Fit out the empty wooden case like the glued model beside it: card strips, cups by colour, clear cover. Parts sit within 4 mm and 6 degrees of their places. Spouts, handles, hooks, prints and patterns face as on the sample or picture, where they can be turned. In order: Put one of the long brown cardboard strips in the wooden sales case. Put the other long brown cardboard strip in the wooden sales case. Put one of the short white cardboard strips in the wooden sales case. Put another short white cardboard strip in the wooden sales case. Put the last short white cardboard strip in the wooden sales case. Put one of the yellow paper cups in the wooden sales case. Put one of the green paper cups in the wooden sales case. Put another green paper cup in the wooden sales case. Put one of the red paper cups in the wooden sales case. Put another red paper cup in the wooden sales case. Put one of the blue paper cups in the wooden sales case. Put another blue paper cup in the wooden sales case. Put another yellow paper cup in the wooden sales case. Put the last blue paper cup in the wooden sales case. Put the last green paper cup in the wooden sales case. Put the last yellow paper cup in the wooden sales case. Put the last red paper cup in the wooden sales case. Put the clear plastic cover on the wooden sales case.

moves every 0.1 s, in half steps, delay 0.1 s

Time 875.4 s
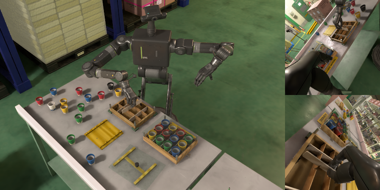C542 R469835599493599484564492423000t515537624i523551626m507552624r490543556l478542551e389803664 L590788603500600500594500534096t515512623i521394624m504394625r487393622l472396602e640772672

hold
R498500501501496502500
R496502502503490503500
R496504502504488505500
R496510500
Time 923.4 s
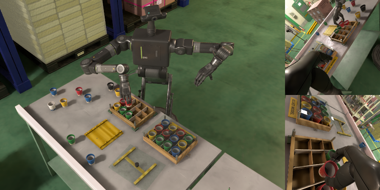C542 R463827604500600500514500401040t514519625i523574625m506574625r490541560l479541554e388794661 L590788603500600500594500534096t515512623i521394624m504394625r487393622l472396602e640772672

hold
R499514503501500497500
R499530503
R499544503
R498544501
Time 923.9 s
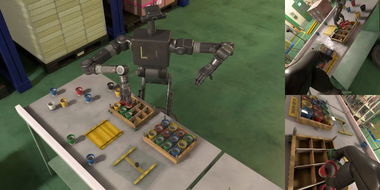C542 R463830605501600501514501401040t514519625i523574625m506574625r490541560l479541554e388795662 L590788603500600500594500534096t515512623i521394624m504394625r487393622l472396602e640772672

R498540501
R498530501t501504500m500498500
R498522501t500501500i500499500m500499500
R498516501t500499500i500501500m500501500
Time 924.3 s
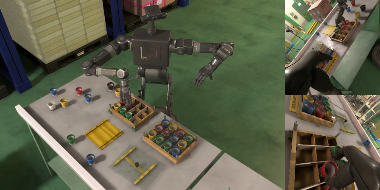C542 R463837605501600501514501401041t514519625i523574625m506574625r490541560l479541554e388799664 L590788603500600500594500534096t515512623i521394624m504394625r487393622l472396602e640772672

Rt500499500i500502500
Rt500498500i500502500m500502500
Rt500497500i500503500m500503500
Rt500494500i500506500m500506500r500500501l500500501
Rt501494500m500506500r500499503l500499502
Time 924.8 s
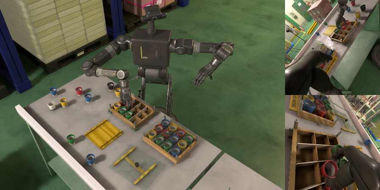C542 R463839605501600501514501401046t514516625i523577625m506576625r490541560l479541554e388800664 L590788603500600500594500534096t515512623i521394624m504394625r487393622l472396602e640772672

R498496501r500498503l500498503
R498478501502498499500i500502501m500502500r500499503l501498503
R493460503
R462448513500490500500r500500502l500500502e467462528
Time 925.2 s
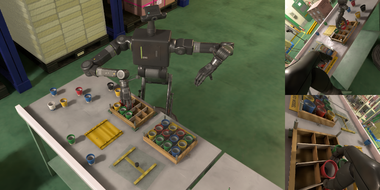C542 R463838605501600501514501401057t515511625i523582625m506582625r491540563l479539557e388800664 L590788603500600500594500534096t515512623i521394624m504394625r487393622l472396602e640772672

R426450526498480501500
R396462538498474501500r499500502
R385476542500472500500l500501501
R384488543500474500500
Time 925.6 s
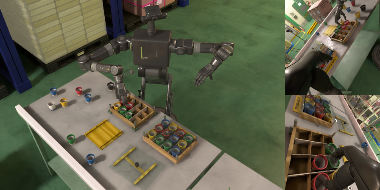C542 R452830608500600501524501403058t515510625i523583626m506583625r490540565l478538559e380792674 L590788603500600500594500534096t515512623i521394624m504394625r487393622l472396602e640772672

R383492541500474500500
R383496541500474500500
R381500542500472500500
R381502542500472500500
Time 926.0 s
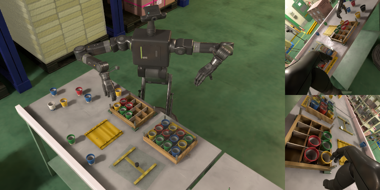C542 R431828616500600501540501409058t515510625i523583626m506583625r490540566l478539560e370786698 L590788603500600500594500534096t515512623i521394624m504394625r487393622l472396602e640772673

R380502540500472500500
R382502540500472500500
R381506542500472500500
R385510541500472500500
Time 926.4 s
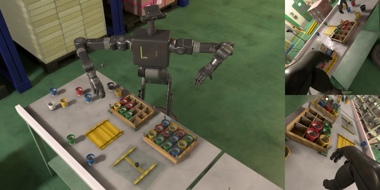C542 R409828624500600501556500417058t515510625i523583626m506583625r490540566l478539560e369780716 L590788604500600500594500534096t515512623i521394624m504394625r487393622l472396602e640772672

R390512538498472501500
R411516531498476501500
R437518521500484500500
R467514510500490500500
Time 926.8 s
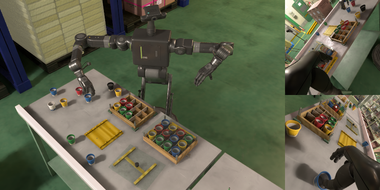C542 R388830631500600499569499427058t515510625i523583626m506583625r490540566l478539560e370776723 L589788604500600500594500534096t515512623i521394624m504394625r487393622l472396602e640772672

hold
hold
hold
hold
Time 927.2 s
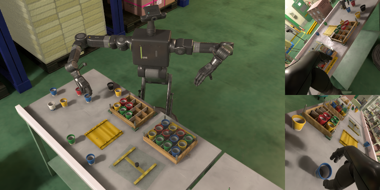C542 R384832633500600499572499431058t515510625i523583626m506583625r490540566l478539560e370776724 L589788604501600500594500534096t515512623i521394624m504394625r487393622l472396602e640772672

hold
R502500499
R503500497
hold
hold
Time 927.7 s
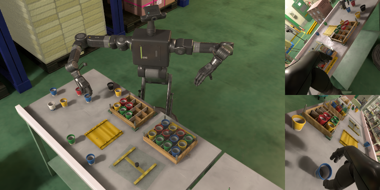C542 R385832633500600499572499431058t515510625i523583626m506583625r490540566l478539560e370776724 L589788604501600500594500534096t515512623i521394624m504394625r487393622l472396602e640772672

hold
R498514501503502501500
R498528501
R498538501
R500536500t500502500i500498500m500497501
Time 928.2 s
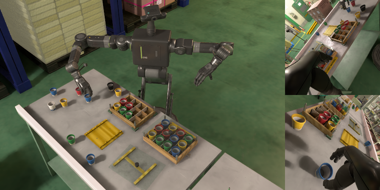C542 R384835633500600501571500430058t515510625i523583626m506583625r490540566l478539560e370777723 L589788604501600500594500534096t515512623i521394624m504394625r487393622l472396602e640772672

R500528500t500504500i500496500m500495501
R500520500t500504500i500496500m500495500
R499510498t500504500i500495500m500494500
Rt500504500i500495500m500494500
